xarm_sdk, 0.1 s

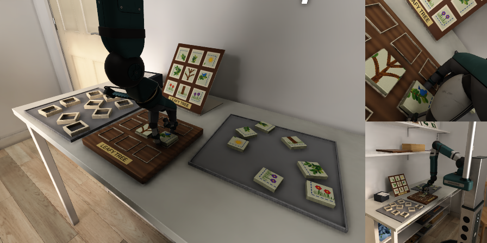R 490 -17 41, -3 -11 -99, 100 8 -4, 31, tips 14 13 124, 15 75 125, 6 43 68. Camera 172 -353 351, 66 57 -50, 66 -75 2
arm.set_servo_cartesian([489.8, -16.8, 41.5, -177.9, 5.9, 95.0])
arm.set_gripper_position(271)
arm.move_thumb(13.7, 13.4, 124.3)
arm.move_index(14.6, 74.6, 125.0)
arm.move_middle(6.3, 43.3, 68.1)

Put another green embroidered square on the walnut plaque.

arm.set_servo_cartesian([488.5, -18.0, 39.4, -179.9, 6.5, 94.8])
arm.set_gripper_position(136)
arm.move_thumb(14.9, 19.2, 123.5)
arm.move_index(15.2, 70.2, 124.5)
arm.move_middle(6.3, 44.3, 67.1)
